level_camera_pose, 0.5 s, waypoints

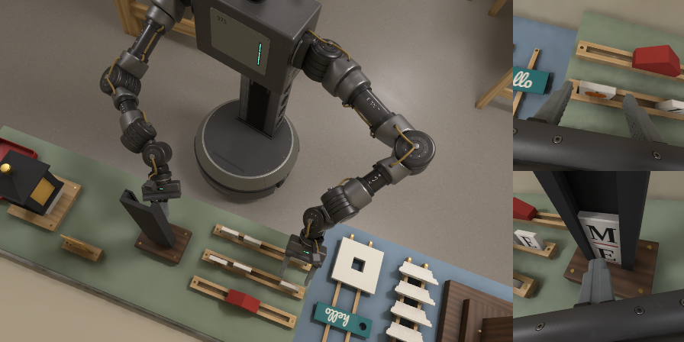R -199 1140 338, 11 58 -81, -99 1 -13, 0. L 200 1138 174, -25 72 -64, -94 0 35, 68. Base. Camera 1227, 7 91 41, 100 -7 0
R450785334511558419401501487000 L550785293475572436406500535068 B500500500

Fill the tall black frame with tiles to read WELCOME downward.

R450785335511557419401501487000 L550787293475572436407500535068
